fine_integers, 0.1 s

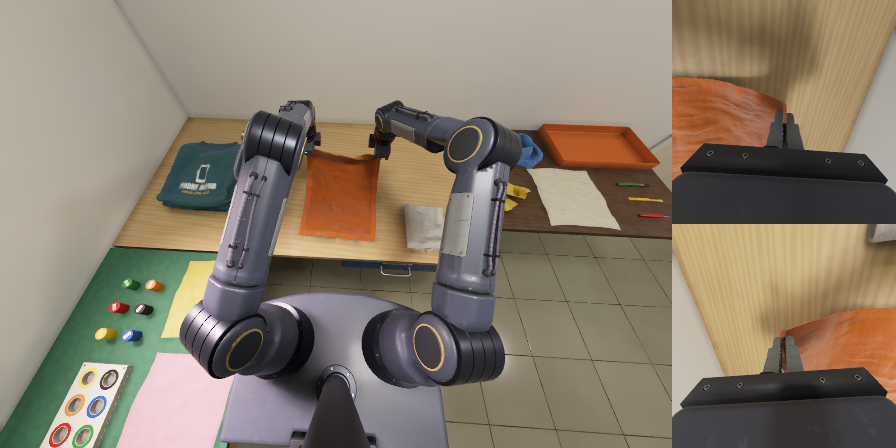R 695 -121 930, 33 -1 -94, -94 1 -33, 6. L 698 131 928, 33 -1 -94, 94 -1 33, 3. Base. Head 3 60. Camera 41 3 1545, 49 3 -87, 5 -100 0
69464,-12093,92962,-20264,20541,-3496,572,69764,13102,92782,20503,20212,3375,306,0,0,0,512,10524

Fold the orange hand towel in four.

70758,-12046,92653,-20109,20391,-3714,748,71057,13144,92575,20367,20070,3629,25,-2,-3,1,542,10516
